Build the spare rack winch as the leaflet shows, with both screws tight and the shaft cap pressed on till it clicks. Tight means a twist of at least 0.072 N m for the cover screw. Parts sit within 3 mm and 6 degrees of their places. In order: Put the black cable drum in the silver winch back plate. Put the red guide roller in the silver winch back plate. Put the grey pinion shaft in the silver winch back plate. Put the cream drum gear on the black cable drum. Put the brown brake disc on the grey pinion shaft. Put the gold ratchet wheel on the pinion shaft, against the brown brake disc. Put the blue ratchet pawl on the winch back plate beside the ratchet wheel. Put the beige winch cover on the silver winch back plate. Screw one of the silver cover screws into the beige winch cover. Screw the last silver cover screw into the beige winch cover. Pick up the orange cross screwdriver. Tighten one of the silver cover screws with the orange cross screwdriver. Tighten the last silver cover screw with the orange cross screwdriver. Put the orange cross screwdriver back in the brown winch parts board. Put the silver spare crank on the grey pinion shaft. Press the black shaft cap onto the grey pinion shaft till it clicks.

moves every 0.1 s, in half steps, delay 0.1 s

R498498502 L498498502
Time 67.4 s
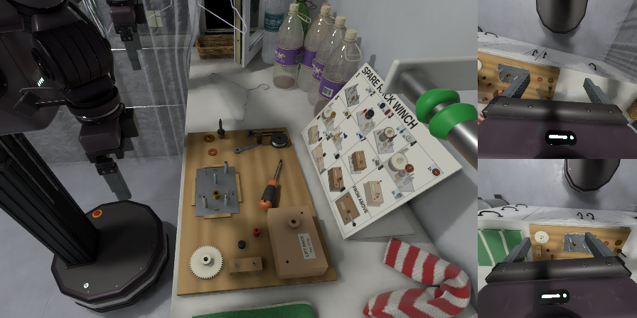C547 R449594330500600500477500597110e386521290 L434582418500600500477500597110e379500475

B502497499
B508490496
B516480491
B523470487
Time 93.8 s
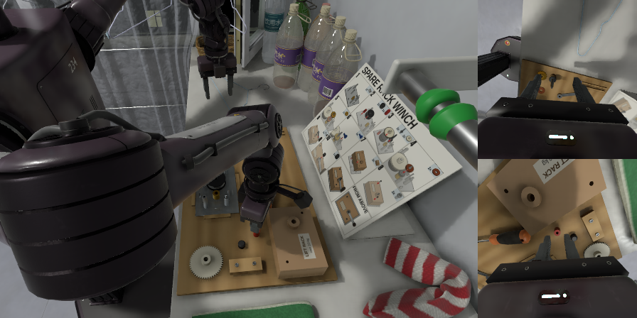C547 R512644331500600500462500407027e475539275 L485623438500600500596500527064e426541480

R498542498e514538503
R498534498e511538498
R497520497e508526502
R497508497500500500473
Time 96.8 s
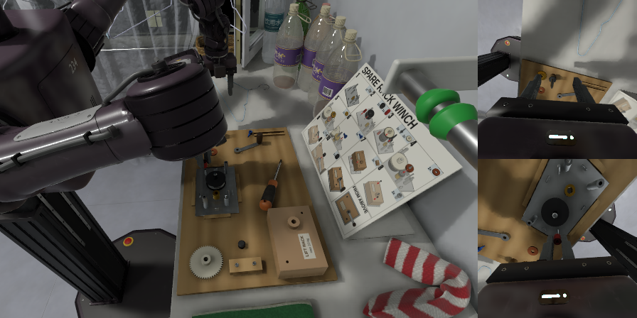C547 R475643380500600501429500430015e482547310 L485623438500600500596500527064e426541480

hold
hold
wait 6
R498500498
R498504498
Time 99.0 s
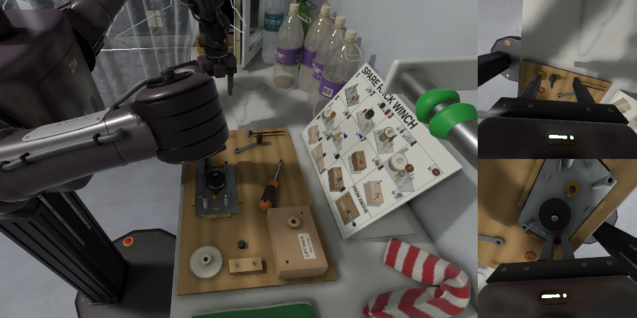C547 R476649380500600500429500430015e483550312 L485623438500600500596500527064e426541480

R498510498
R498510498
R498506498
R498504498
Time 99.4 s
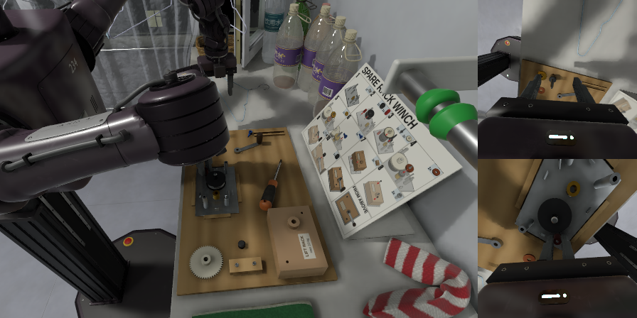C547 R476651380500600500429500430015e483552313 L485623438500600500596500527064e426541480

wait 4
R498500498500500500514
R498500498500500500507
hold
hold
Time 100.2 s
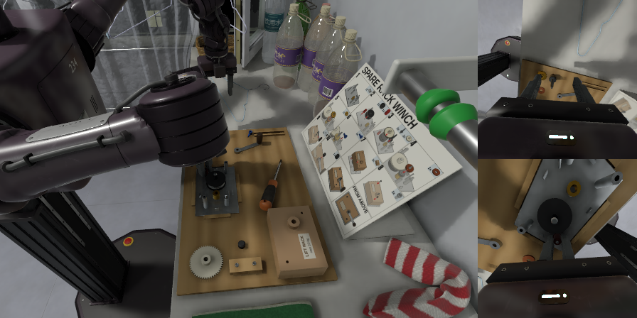C547 R476652380500600500429500430015e483552313 L485623438500600500596500527064e426541480

hold
hold
R498494500
R498488500
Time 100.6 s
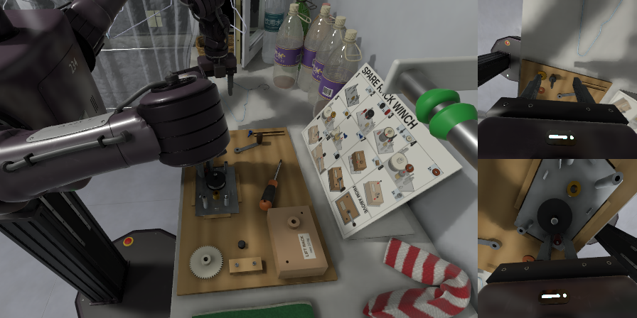C547 R476652380500600500429500430022e483552313 L485623438500600500596500527064e426541480

R498472498 L497498493500500500462
R497448495 L497500485
R499428487e492456480 L499508469
R504416472e483428468 L499524447
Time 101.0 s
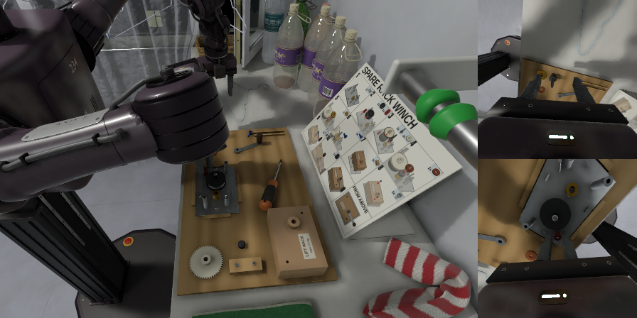C547 R475646380500600500429500430022e483549311 L485623437500600500596500527064e426541480

R512416447e479428444 L501536439
R518426418e475440417 L501540447
R522444398e466444401 L500532463
R525464387e466464394 L498518481
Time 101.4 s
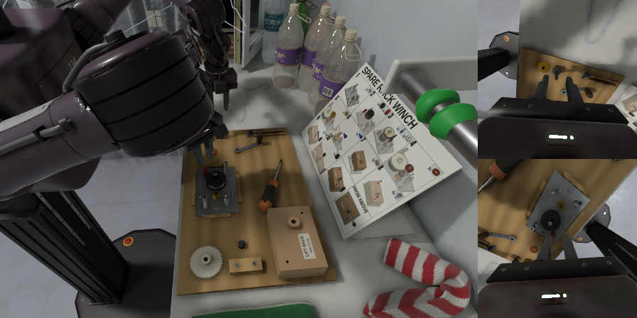C547 R478628368501600500429500430022e478534298 L485630426500600501596500527027e435540475

R526482383e468490393 L497506495
R526494383e465504396
R528498381e458510401
R528498381e453514408
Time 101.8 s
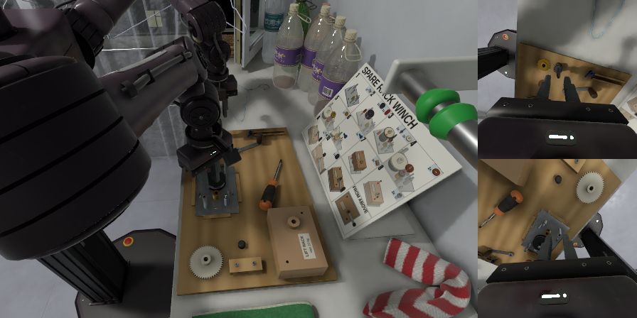C547 R485623343500600500429500430022e470530274 L485633424500600500596500527026e437541474

R526500381e449518415
R526500381e447522423
R526498389e451524434
R524498401e456522447 L498500500
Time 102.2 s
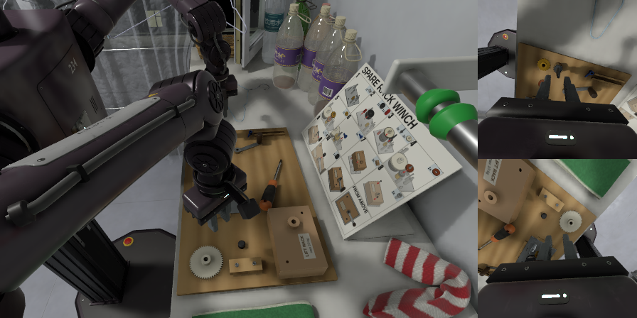C547 R491623317500600500429500430022e458534253 L485633424500600500596500527026e437541475

R518500420
R512500445
R507498469
hold
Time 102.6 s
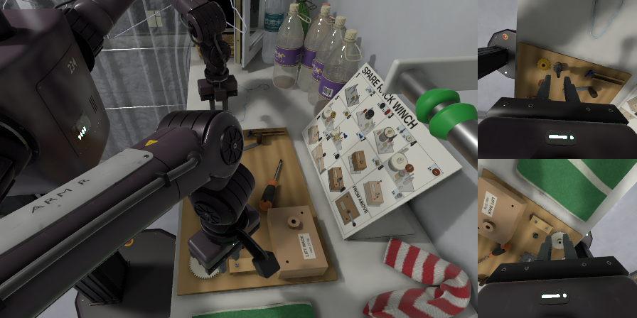C547 R496623299500600501429500430022e449538243 L485633423500600500596500527026e437541474

R498498498
hold
hold
hold
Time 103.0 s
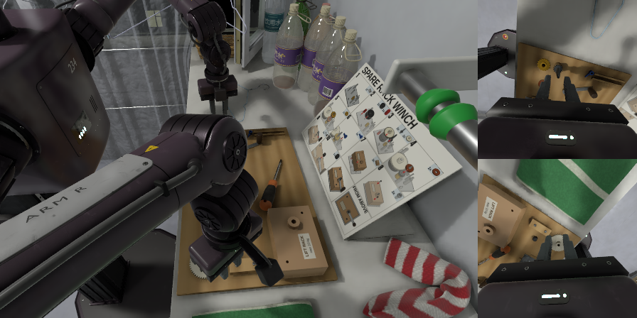C547 R496623297500600500429500430022e448539242 L485633423500600500596500527026e437541474

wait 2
R497500503 L498498502
hold
R498498502 L498500502
hold
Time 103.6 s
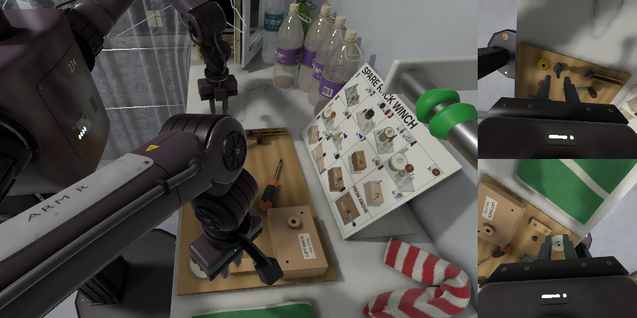C547 R496623298500600500429500430022e449539243 L485633424500600500596500527026e437541475

R498498500
L498502500
L500508502500502500500
L500520502
L500534502
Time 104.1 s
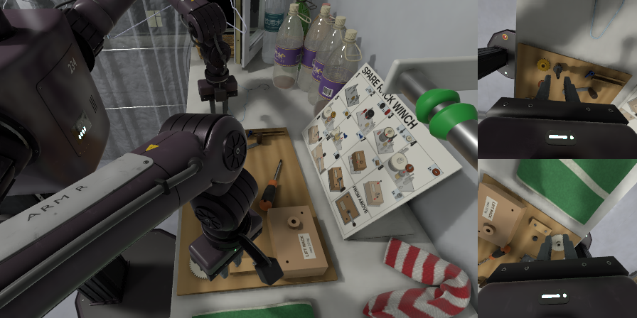C547 R496623297500600500429500430022e449539243 L485634424500600500596500526026e437541475

L500542502
L498540502
L498528500e511508496
L498514500e507500495
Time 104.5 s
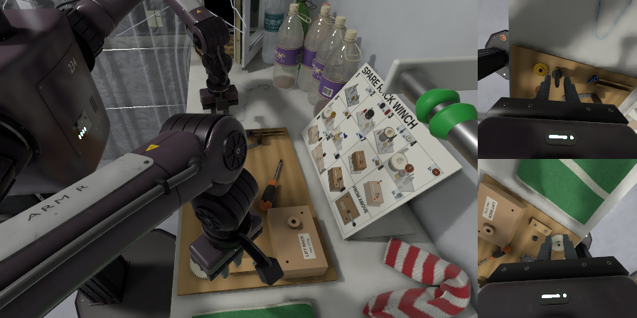C547 R496623298500600500429500430022e449539243 L486643424500600500597500526026e440545474

L498506500498500500474e503498497
Le502500498
hold
hold
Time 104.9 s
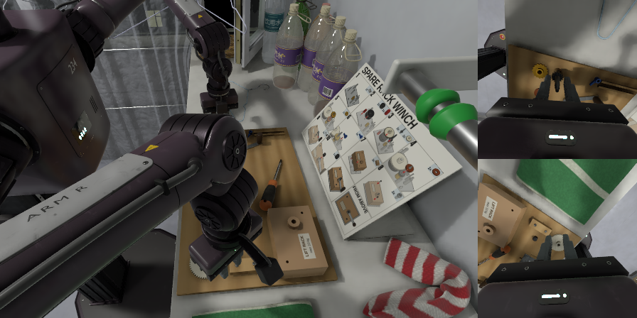C547 R496623297500600500429500430022e449539243 L486645424500600499597500526026e440545474

hold
hold
L498494500
L498488500
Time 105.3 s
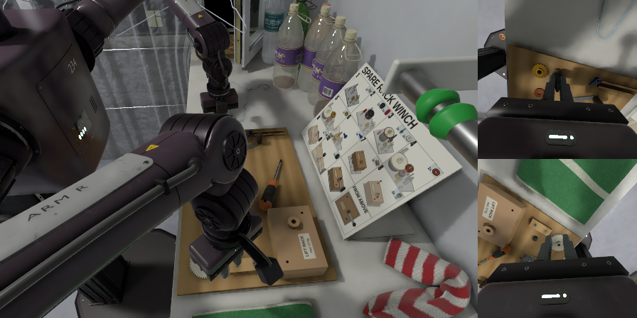C547 R496623298500600500429500430022e449539243 L486645424500600499597500526009e440545474

L498472502
L498448502
L497438493
L498440483
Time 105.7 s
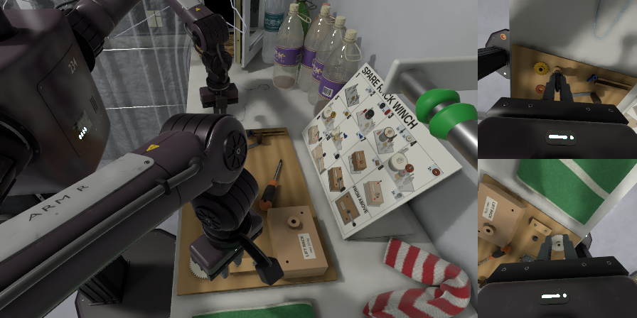C547 R496623298500600500429500430022e449539243 L486639424500600499597500526009e438543475

L498454463
L498474432e540472460
L498490405e560472441
L496496389e569480429
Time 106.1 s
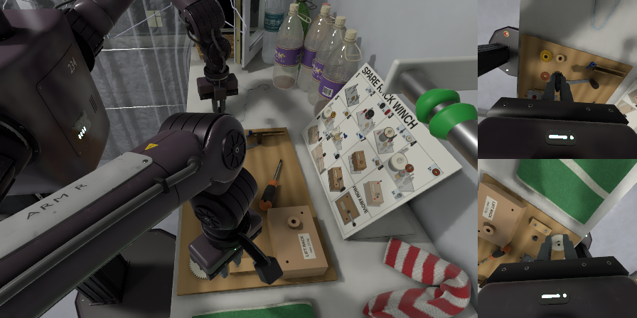C547 R496623298500600500429500430022e449539243 L485629416500600499596500526009e441537470

L495498380e571486419
L495498380e568492413
L495500380e563496407
L495502382e554500401
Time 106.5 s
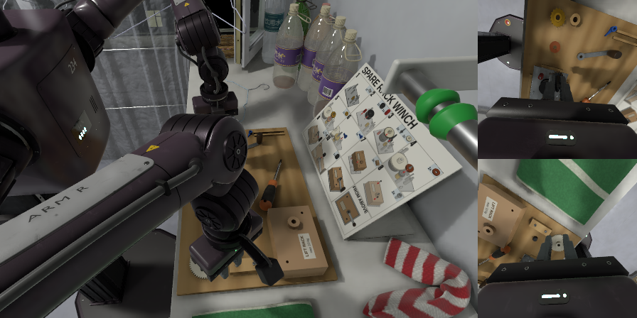C547 R496623297500600500429500430022e449539243 L485629390500600500596500526009e456533453

L497508393
L496520407
L497528430
L499528459
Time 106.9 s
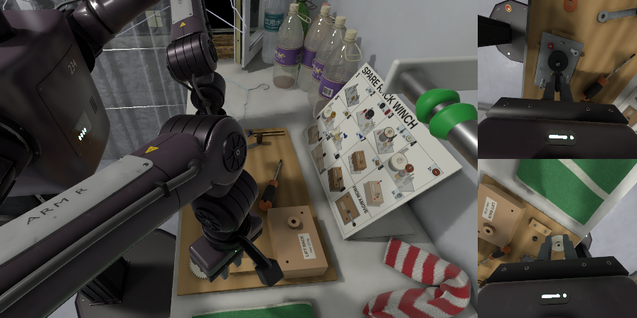C547 R496623297500600500429500430022e449539243 L485631365499600500596501526009e467535432

L498522481
L497512497
hold
hold
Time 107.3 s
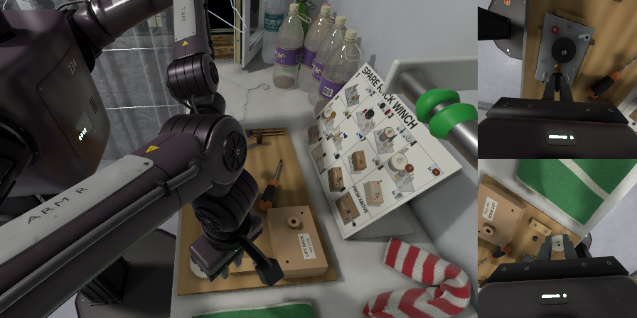C547 R496623297500600500429500430022e449539243 L485636359500600499596500526009e470538426

hold
hold
hold
hold
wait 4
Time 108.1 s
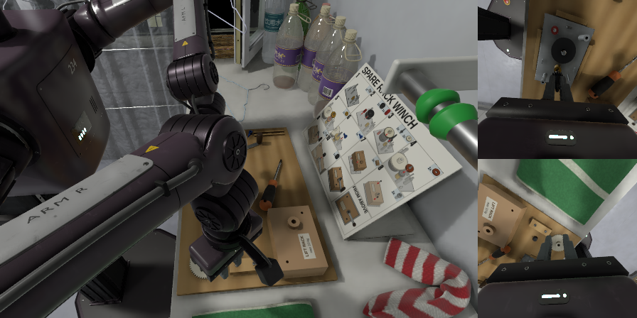C547 R496623297500600500429500430022e449539243 L485636359500600499597500526009e470538426

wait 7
L497500503
L497504503
L498506502
L500508502502500498500
L500510502
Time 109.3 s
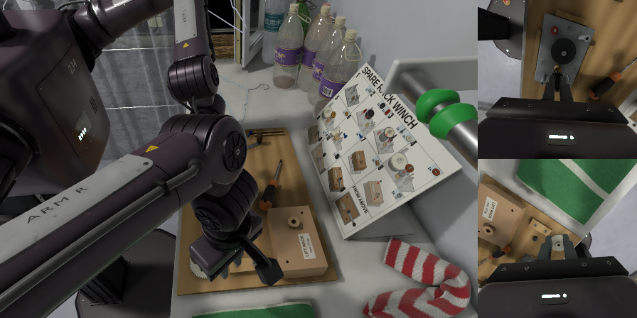C547 R496623297500600500429500430022e449539243 L485638359500600500597500526009e470539427

L498510502
L498508502
L498508502
L498510502
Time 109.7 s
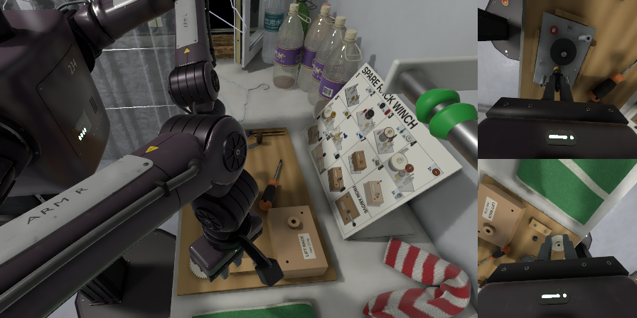C547 R496623297500600500429500430022e449539243 L485640359500600501597500526009e470540425

L498510502
L498510502
L497510503e501500494
L497508503
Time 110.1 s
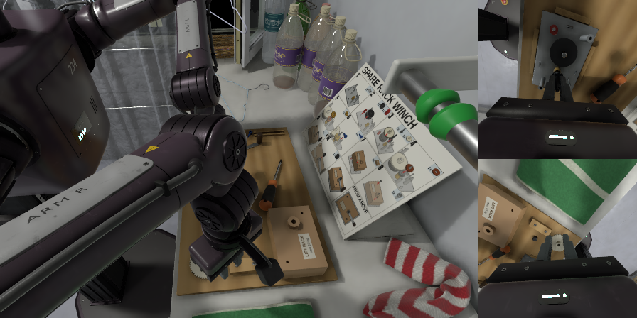C547 R496623297500600500429500430022e449539243 L485643359500600501596500526009e471541425

L498506502
L498504502
L498502502
hold
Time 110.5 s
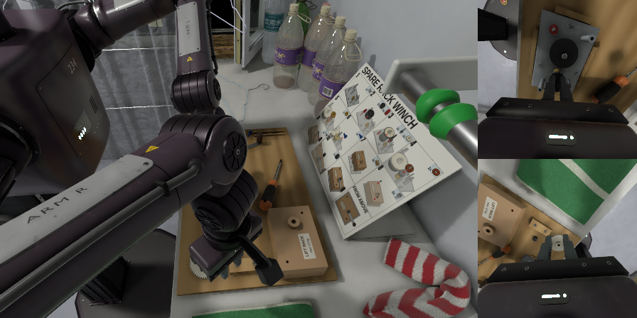C547 R496623297500600500429500430022e449539243 L485644359500600501596499526009e471541424

hold
L498500502500500500515
L498500502500500500507
hold
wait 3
